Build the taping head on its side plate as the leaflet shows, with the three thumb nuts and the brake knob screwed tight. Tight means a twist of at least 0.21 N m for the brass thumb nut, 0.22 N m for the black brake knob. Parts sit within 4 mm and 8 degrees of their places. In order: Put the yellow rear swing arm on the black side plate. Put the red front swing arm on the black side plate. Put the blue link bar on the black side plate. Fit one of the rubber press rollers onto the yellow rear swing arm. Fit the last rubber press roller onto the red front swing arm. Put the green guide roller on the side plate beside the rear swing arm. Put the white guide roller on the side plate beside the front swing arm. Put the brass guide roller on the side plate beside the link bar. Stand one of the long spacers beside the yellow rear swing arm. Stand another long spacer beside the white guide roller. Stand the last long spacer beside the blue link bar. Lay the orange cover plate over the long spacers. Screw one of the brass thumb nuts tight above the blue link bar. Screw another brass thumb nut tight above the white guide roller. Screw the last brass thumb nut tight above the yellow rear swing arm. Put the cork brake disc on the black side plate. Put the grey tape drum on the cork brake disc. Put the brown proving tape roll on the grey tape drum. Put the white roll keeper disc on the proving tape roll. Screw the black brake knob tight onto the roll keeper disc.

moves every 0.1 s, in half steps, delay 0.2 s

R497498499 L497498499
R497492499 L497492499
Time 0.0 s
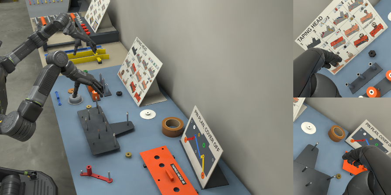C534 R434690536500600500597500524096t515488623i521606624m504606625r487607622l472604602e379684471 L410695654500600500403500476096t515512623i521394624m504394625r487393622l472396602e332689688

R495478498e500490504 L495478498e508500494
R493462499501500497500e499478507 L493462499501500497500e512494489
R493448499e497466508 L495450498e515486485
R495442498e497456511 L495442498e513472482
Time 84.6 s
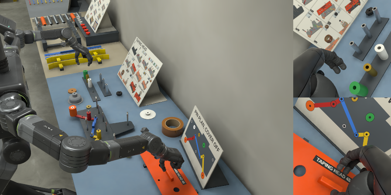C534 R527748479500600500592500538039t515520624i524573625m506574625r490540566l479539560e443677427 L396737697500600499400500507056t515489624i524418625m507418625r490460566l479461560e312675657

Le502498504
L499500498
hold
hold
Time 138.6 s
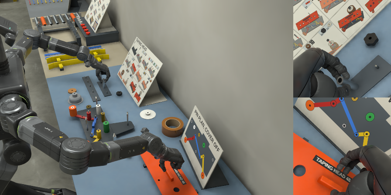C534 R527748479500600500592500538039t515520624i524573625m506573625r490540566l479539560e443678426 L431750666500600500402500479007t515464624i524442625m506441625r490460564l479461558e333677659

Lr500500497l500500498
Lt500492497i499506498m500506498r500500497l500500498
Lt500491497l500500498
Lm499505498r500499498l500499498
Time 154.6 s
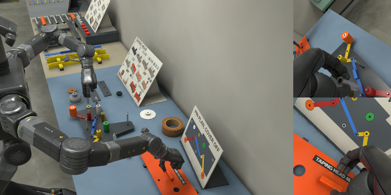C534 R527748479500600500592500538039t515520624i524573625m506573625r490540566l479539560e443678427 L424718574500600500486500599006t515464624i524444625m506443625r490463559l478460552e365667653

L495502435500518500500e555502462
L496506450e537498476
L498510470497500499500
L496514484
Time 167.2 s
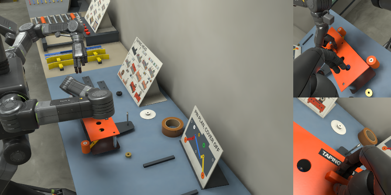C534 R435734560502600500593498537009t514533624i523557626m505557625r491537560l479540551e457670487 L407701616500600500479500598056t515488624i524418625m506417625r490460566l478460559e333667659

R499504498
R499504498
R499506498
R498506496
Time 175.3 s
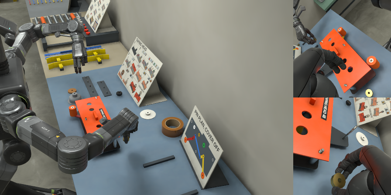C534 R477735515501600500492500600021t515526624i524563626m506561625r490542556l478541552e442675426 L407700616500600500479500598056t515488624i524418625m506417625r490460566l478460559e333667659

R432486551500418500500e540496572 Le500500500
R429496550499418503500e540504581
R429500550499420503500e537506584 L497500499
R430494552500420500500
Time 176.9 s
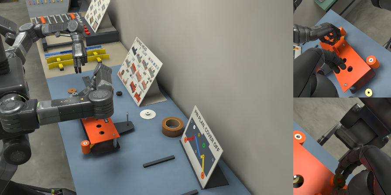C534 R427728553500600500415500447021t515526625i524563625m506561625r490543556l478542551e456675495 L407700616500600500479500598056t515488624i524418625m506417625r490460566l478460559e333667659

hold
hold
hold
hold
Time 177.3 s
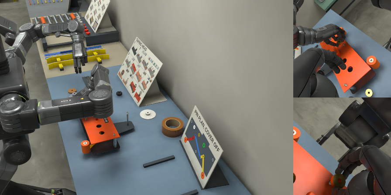C534 R424731555500600500416500446021t515526625i524563625m506561625r490543556l478542551e455676497 L407700616500600500479500598056t515488624i524418625m506417625r490460566l478460559e333667659

hold
R500498496
hold
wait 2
R498500496
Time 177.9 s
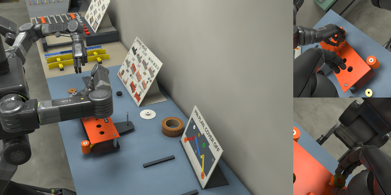C534 R424731555500600500415500447021t515526625i524563625m506561625r490543556l478542551e455676497 L407701616500600500479500598056t515488624i524418625m506417625r490460566l478460559e333667659

R495504496
R493508495
R494510497
R495510498
R496510497
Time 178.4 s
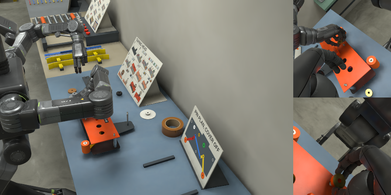C534 R423732555500600500416500447021t515526625i524563625m506561625r490543556l478542551e455677497 L407701616500600500479500598056t515488624i524418625m506417625r490460566l478460559e333667659

R498508496
R501508497
R501506497
R499506498
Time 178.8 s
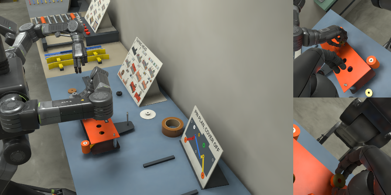C534 R422735555500600500415500447021t515526625i524563625m506561625r490543556l478542551e455679497 L407701616500600500479500598056t515488624i524418625m506417625r490460566l478460559e333667659

R498506496
R498508496
R498510496
R498510496
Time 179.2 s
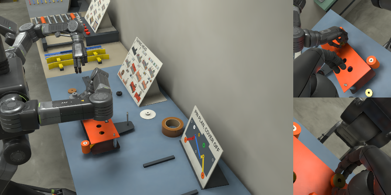C534 R423737555500600500415500447021t515526625i524563625m506561625r490543556l478542551e455680497 L407701616500600500479500598056t515488624i524418625m506417625r490460566l478460559e333667659

R499498498
hold
hold
hold
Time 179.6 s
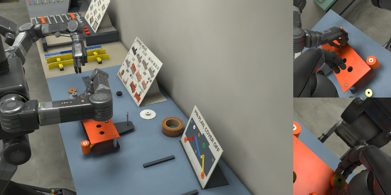C534 R423737555500600500415500447021t515526625i524562625m506560625r490543556l478542551e455680497 L407700616500600500479500598056t515488624i524418625m506417625r490460566l478460559e333667659

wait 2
R498498496500544500500
R498498496500582500500e516504431
R500498496501570502500
Rt503519495i499491497m500493497
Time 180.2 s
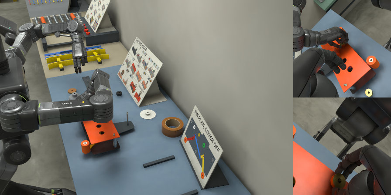C534 R423737555500600500407500463021t514526625i524562625m506560625r490543556l478542551e455681495 L407701616500600500479500598056t515488624i524418625m506417625r490460566l478460559e333667659

R498498496500506500500
Rt506518495
hold
Rt503510498i499496499m499496499
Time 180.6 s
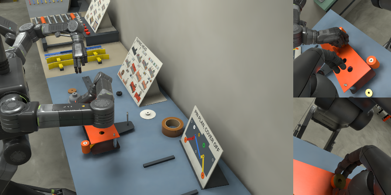C534 R423737555499600500401499484021t512526624i524561625m507561625r490543556l478542551e457681488 L407700616500600500479500598056t515488624i524418625m506417625r490460566l478460559e333668659

R495498496t499500500i499500500m499500500
R488500495t499499500i500501500m500501500
R480500492t500499500i500502500m501502500
R477502491502500499500t500500499i500503500m501503500
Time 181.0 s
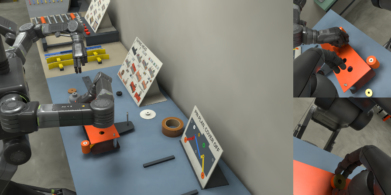C534 R422737555500600500401500484023t512523625i524562625m506561626r490543556l478542551e457681487 L407701616500600500479500598056t515488624i524418625m506417625r490460566l478460559e333667659

R481500494t501502499i500503500m500504500
R485500488500498500500t503501499i500509500m500511500r500498503l500499501
R485500476t504498499i500514500m500515500r500497504l501498505
R482500469500496500500t506500500i500512500r500498506l500499504
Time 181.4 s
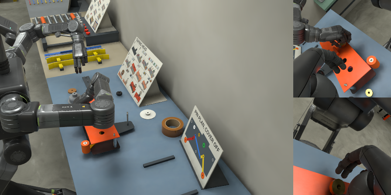C534 R420737554501600501401501485037t511513625i524565625m507565626r490543556l478542551e457681487 L407701616500600500479500598056t515488624i524418625m506417625r490460566l478460559e333668659

R474500471500496500500t507503500i500507500r500500504l500499503
R468498483500496500500t505507500r500500502l500500502e500496500
R466498500498494501500t502509500r500500502e498498517
R470498516t499508500r500500502l501500502e496496531
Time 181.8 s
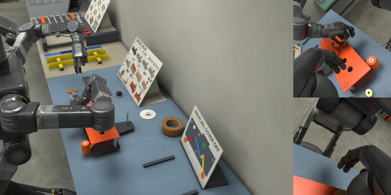C534 R416737549501600500402501483058t517506624i524579625m507579626r490541562l478540556e457681484 L407700616500600500479500598056t515488624i524418625m506417625r490460566l478460559e333668659

R481500528500496500500t497505500r500500502
R494500532503496501500r500500502l500500502
R510500533503494501500t492499500
R524500524t490493501r500500501l500500501
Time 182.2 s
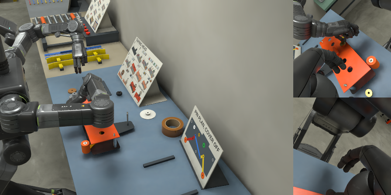C534 R411737552501600500402501480045t524519624i524579625m507579626r490540565l479539558e457681488 L407701616500600500479500598056t515488624i524418625m506417625r490460566l478460559e333668659

R533502512500496500500t490488501
R538502496500496500500t493485501
R535502480500494500500t499485501
R524500467t502488501
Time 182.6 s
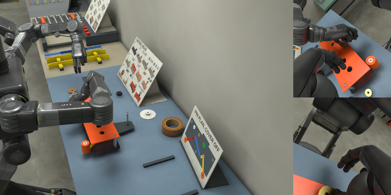C534 R414737557500600500403500477043t511521624i524579625m507579626r490540566l478539559e456681492 L406700616500600500479500598056t515488624i524418625m506417625r490460566l478460559e333668659

R508498460500496500500t506493500
R492498463500496500500t506498500e504494478
R479498473500496500500t506502500e502490487
R470498486500496500500t504504500e500496500
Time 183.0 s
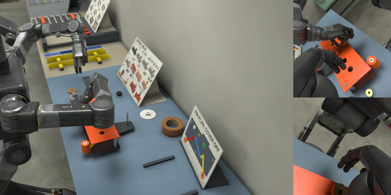C534 R419738551500600500403500475059t511505624i524579625m507579626r490540566l478539559e457682487 L407700616500600500479500598056t515488624i524418625m506417625r490460566l478460559e333667659

R468498499t502507500
R471498513500496500500t499508500
R477498525t495509500
R488498533500494500500t493509501
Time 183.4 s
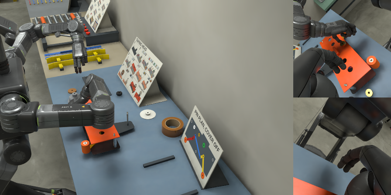C534 R414738549500600500404500473060t520504624i524579625m507579626r490540566l478539559e457681486 L407700616500600500479500598056t515488624i524418625m506417625r490460566l478460559e333667659

R501500536t486508501
R515500533503494501500t482502501
R528502524503494501500t481494500
R539504505t484486500
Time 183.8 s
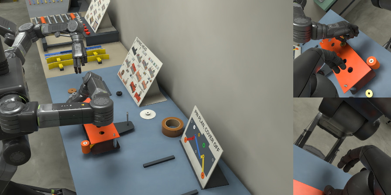C534 R412737553500600499404500471039t527525624i524579625m507579626r490540566l478539559e456681492 L407700615500600500479500598056t515488624i524418625m506417625r490460566l478460559e333667659

R539504484500494500500t491483500
R529502478t498485500e504494482
R516500483t501489500
Rt504495501
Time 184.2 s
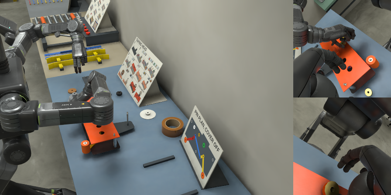C534 R418738555500600500405500467050t504514623i524579625m507579626r490540566l478539559e456682492 L407701617500600500479500598056t515488624i524418625m506417625r490460566l478460559e333667659

Rt508503501
Rt508507501
Rt506507501
Rt505508500
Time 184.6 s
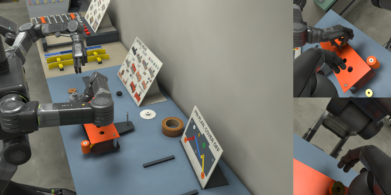C534 R419738553500600500406500467057t509507624i524579625m507579626r490540566l478539559e456681491 L407700616500600500479500598056t515488624i524418625m506417625r490460566l478460559e333667659

R497498486t505508500
R495498473500498500500t506508500
R489498465500496500500t506509500
R479498468t505511500
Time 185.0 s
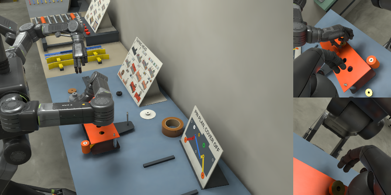C534 R419738553500600500406501467055t513509624i524579625m507579626r490540566l478539559e456681490 L407701616500600500479500598056t515488624i524418625m506417625r490460566l478460559e333667659

R471498479500496500500t502512499
R466498495t499510499
R470498511500496500500t497505499
R478498523501496502500t496501500
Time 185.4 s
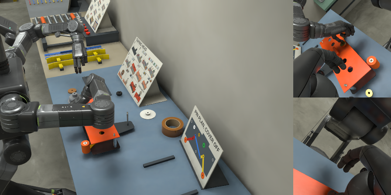C534 R415738548501600500406501465046t519519624i524579625m507579626r490540566l478539559e457681487 L407700616500600500479500598056t515488624i524418625m506417625r490460566l478460559e333667659

R490500528501496502500t496498500e493496535
R504500529500496500500t495495501
R517500525t495493501
R530500514500496500500t495490501
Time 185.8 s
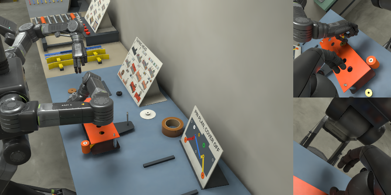C534 R411738552500600500407500462040t518524623i524579625m507579626r490540566l478539559e456681492 L407701616500600500479500598056t515488624i524418625m506417625r490460566l478460559e333667659

R536500499t498488501
R536500483500496500500t501487501
R527500470t504489501
R515500460500496500500t507494500
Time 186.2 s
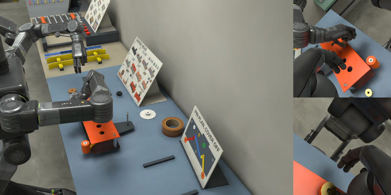C534 R416738555500600500408500460047t509517624i524579625m507579626r490540566l478539559e455681495 L406701616500600500479500598056t515488624i524418625m506417625r490460566l478460559e333667659

R499500460t509499500
R486498464500496500500t508504500
R475498477t506508500
R468498494500496500500t502508500e499496507
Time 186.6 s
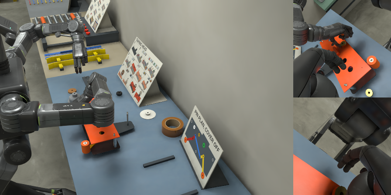C534 R419738549500600500409500458059t515505624i524579625m507579626r490540566l478539559e457681490 L407701616500600500479500598056t515488624i524418625m506417625r490460566l478460559e333667659

R468498508500496500500t499509500
R474498520500496500500t497507500
R485498528500496500500t494506500
R500500534500496500500t492501501
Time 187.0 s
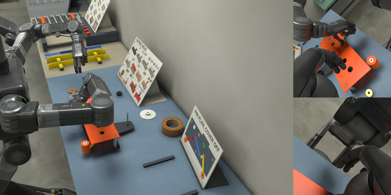C534 R414738548500600500410500456053t524511624i524579625m507579626r490540566l478539559e457681490 L407700616500600500479500598056t515488624i524418625m506417625r490460566l478460559e333668659

R516500530500496500500t490496501
R529502521502496499500t488491501
R537502506502496499500t491486501
R538502487500496500500t496485501
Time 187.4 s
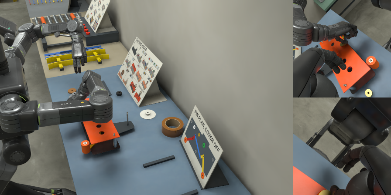C534 R413738554500600500411500454038t516526623i524579625m507579626r490540566l478539559e455681496 L406700616500600500479500598056t515488624i524418625m506417625r490460566l478460559e333668659

R531500473500496500500t501487500e506494477
R519500463500496500500t505491500e508492471
R505498461500496500500t508497501
R490498463t510502501
